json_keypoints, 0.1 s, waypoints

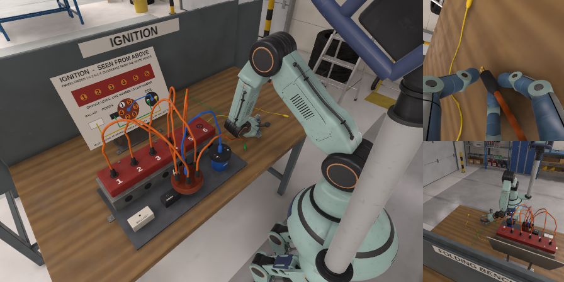R 380 -264 862, -1 -81 -59, 0 59 -81, 23, tips 0 -29 147, 13 8 147, -13 8 146. Base. Camera 32 579 1621, 43 -58 -69, -80 -60 1
{"arm": {"points": [380.8, -167.0, 932.3, 379.8, -276.9, 879.4, 379.9, -251.5, 844.4], "thumb": [0.0, -29.4, 146.5], "index": [12.6, 7.8, 146.5], "middle": [-12.6, 7.5, 146.3]}, "base": [0.0, 0.0, 0.000]}

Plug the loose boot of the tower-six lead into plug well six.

{"arm": {"points": [380.6, -168.6, 933.6, 379.6, -278.3, 880.0, 379.7, -251.5, 843.9], "thumb": [0.0, -29.3, 146.5], "index": [13.6, 7.8, 146.5], "middle": [-13.6, 7.5, 146.3]}, "base": [-0.2, -0.2, 0.000]}
